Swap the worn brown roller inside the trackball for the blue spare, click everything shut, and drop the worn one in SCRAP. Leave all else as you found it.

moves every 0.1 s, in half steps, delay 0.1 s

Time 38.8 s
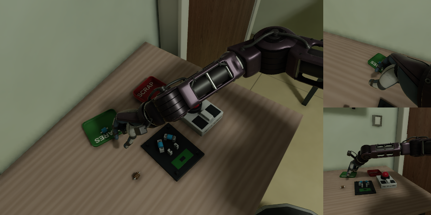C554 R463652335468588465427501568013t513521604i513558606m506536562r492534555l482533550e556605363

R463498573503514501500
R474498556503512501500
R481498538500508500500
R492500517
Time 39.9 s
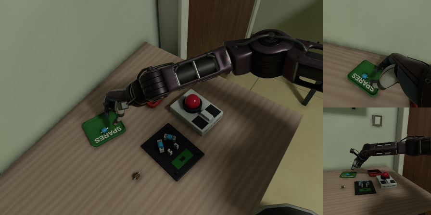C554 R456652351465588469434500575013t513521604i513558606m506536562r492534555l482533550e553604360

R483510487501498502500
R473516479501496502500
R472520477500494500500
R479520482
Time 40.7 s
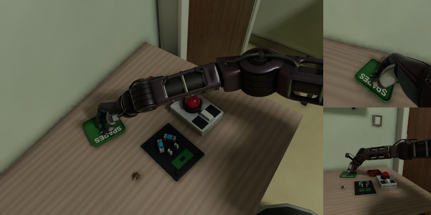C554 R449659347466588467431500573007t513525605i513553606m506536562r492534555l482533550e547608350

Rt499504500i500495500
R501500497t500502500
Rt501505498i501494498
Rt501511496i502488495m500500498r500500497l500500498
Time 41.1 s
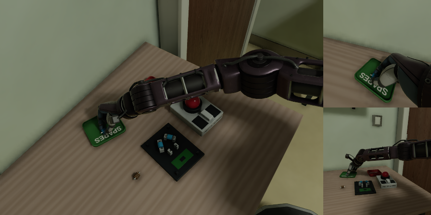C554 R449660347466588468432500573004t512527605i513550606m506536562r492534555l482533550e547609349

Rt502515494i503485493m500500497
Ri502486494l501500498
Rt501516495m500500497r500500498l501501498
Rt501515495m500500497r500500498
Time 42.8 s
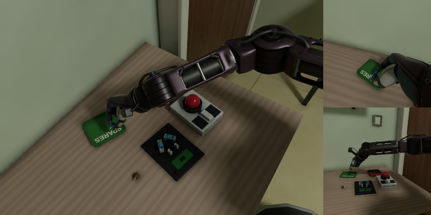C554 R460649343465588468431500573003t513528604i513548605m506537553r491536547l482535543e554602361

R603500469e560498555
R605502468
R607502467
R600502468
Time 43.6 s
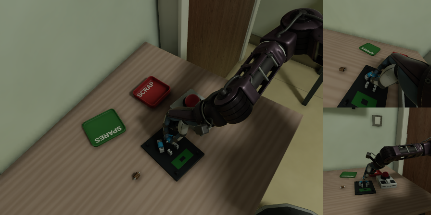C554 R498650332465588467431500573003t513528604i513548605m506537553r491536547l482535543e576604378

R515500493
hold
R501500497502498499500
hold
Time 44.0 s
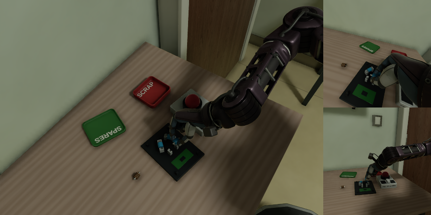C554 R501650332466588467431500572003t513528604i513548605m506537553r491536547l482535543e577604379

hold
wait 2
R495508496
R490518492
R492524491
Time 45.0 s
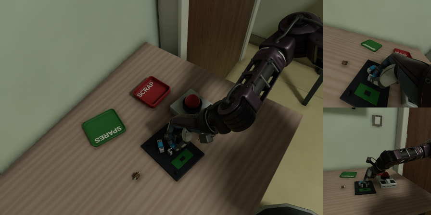C554 R499655330466588468430500572003t513528604i513548605m506537553r491536547l482535543e575606377

R501514497
hold
R502502499500498500500t502512497i502490497
Rt501504499i501497499
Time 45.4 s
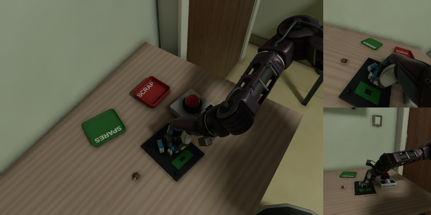C554 R499657330466588468430500572002t513528604i513548605m506537553r491536547l482535543e575608377

Rt500499500i500501500
R501500497t499496500i499502500
Rt499494500i499504500
Rt499494500i499506500m500500502r500500501l500498502
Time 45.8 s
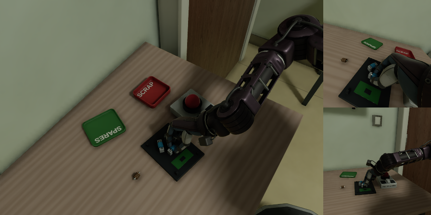C554 R499657330467588467430500571005t513526604i513551606m506537553r491536547l482535543e576608377

Rt500497500m500499506r500498505l500498504
Rm499500505r500499504l500499503
Ri500501500m499500503l500500502
Rm500500502r500500502l501500501
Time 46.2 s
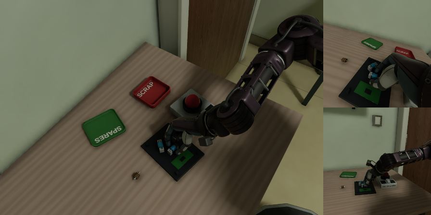C554 R499658330467588467430500571013t512521604i512557606m506537558r491534551l482533546e576608377

Rm500500502l501500501
Rl500500501
Rm500500502r500500502l500500501
Rm500500502l500500501
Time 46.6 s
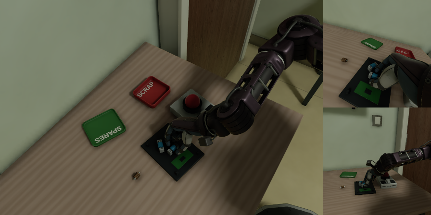C554 R499658330467588467430500571013t512522604i512557606m505537560r491534553l482533547e576608377

Rr500500502l501500501
Rm500500502l500500501
Rr500500501l500500501
Rl500500501
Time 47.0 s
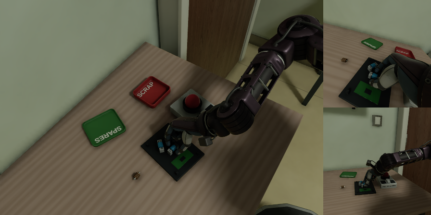C554 R499658330467588467430500571013t512522604i512557606m505536562r491534554l482533548e576608377

hold
hold
Rl501500501
hold
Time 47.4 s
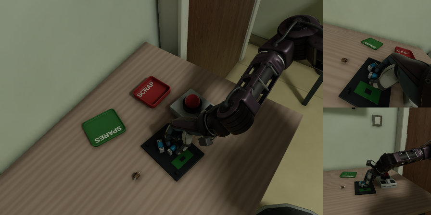C554 R499658330467588467430500571012t512522604i512557606m506536563r491534555l482533549e576608377

hold
hold
hold
hold
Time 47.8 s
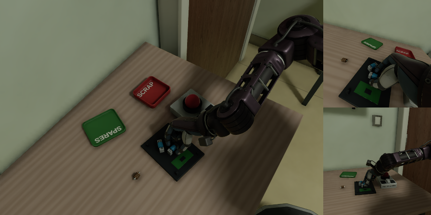C554 R499658330467588467430500571012t512522604i512557606m506536563r491534555l482533550e576608377

hold
hold
R499482498t500494500i500506500
R499464498t500483500i500517500
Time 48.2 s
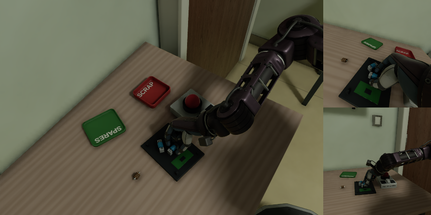C554 R499658330467588467430500571012t512522604i512557606m506536563r491534555l482533550e576608377

R502442499e501464509
R504432502503496501500
R505438504507490500500
R507456507512484500500
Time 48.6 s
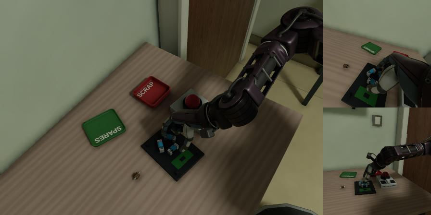C554 R499647331466588468429499571036t512506604i512573606m505536563r491534555l482533550e576602378

R508474514516478499500
R511486517521472499500
R513494520523470500500
R512496519524470501500
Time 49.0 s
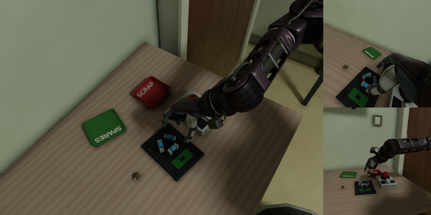C554 R500641333470591472421494561038t512505604i512574606m505536563r491534555l482533550e579598381

R512498519523468500500
R513498520523468500500
R513496520523468500500
R514496519523470500500e524482509
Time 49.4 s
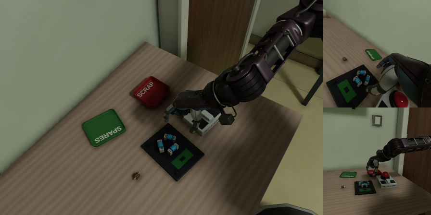C554 R503641339476596483409484538038t512505604i512574606m505536563r491534555l482533550e585595383

R514496519523470500500
R513498518523468500500
R513498520523468500500
R513498520524468501500
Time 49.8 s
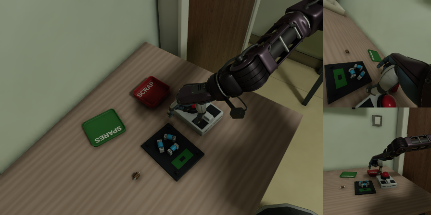C554 R506640343479598494403480514038t512505604i512574606m505536563r491534555l482533550e590592385

R514496519524470501500
R513498518523470500500
R514498519523470500500
R514498519523468500500
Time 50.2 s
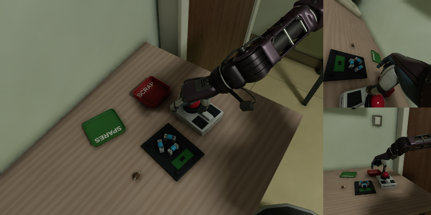C554 R509640348479598506403480489038t512505604i512574606m505536563r491534555l482533550e595590386

R514498519523468500500
R513496520523468500500
R513498520523470500500
R514498519525468499500
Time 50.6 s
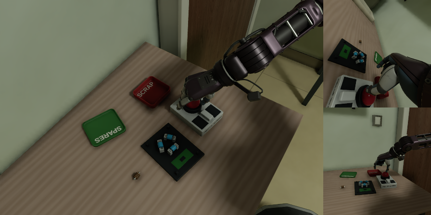C554 R511640353477596517408484465038t512505604i512574606m505536563r491534555l482533550e600588387

R514498519526468500500
R514498519523468500500
R513498518522470501500
R512498516521474499500e514490500
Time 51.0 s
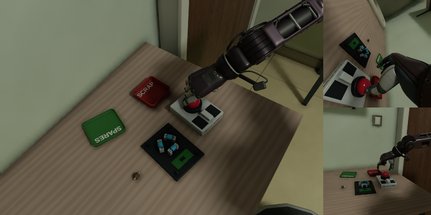C554 R514639357472592527418492443038t512505604i512574606m505536563r491534555l482533550e603587388

R510500513516480499500e509490499
R507498507512486500500
hold
R502500499
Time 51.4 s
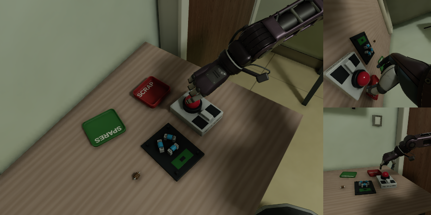C554 R516639361467589533428499431038t512505604i512574606m505536563r491534555l482533550e606586388

R501500497500498500500
hold
hold
R500500500
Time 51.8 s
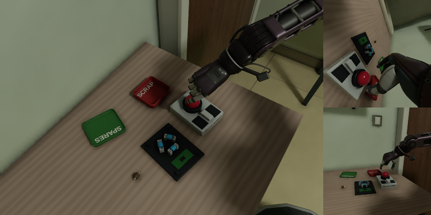C554 R516639361467588533429500430038t512505604i512574606m505536563r491534555l482533550e606586388

hold
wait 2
R497512502
R491526508
R487538510
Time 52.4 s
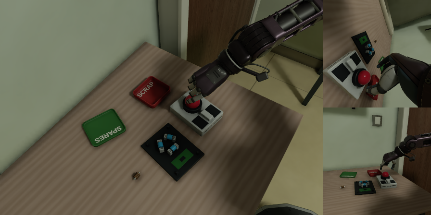C554 R516641362467588533429500430038t512505604i512574606m505536563r491534555l482533550e606586388

R489540509t500507500i500495500
R493538504t500513500i500489500
R497532502t500513500
R499518498t500506500i500493500
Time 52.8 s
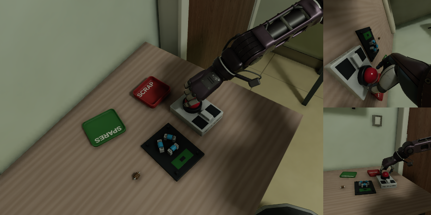C554 R514648363467589533429500430030t512510604i512569606m505536563r491534555l482533550e603588388

Rt501503500m500500499l500500499
Rt502507499i502492499m500500497r500500498l500500498
Rt502511498i502489498
Rm500500497r500500498l501500498
Rt502513498i501487498m500500497r500500498l501500498
Rr500500498
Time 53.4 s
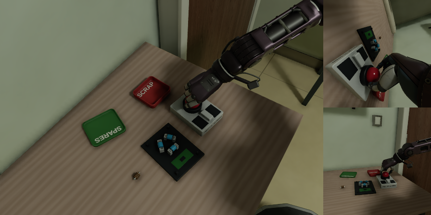C554 R514650364467588533429499430023t512515604i513565605m506537559r492534553l483533548e602589388

Rm500500497r500500498l500500498
Rr500500498l500500498
hold
Rm500500498r500500498l500500498
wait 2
R502486499t503513498m500501498r500501498l500501499
R501468497
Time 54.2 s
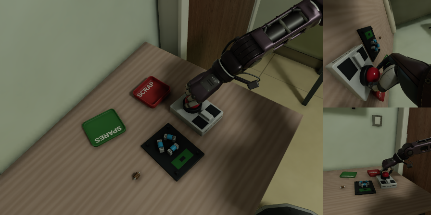C554 R514650364467588533429499430023t512515604i512565605m506537554r492534549l482533544e602589388

R495454492
R490456480
R476468461
R464486442t500513498r500501499l500501499
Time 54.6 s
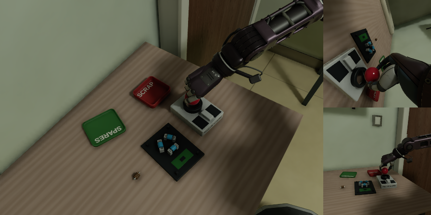C554 R512642361467588533429499430023t514515604i512564605m506538553r492535548l482534543e603587387

R450498423e420488481
R442502411
R444502410
R449502418
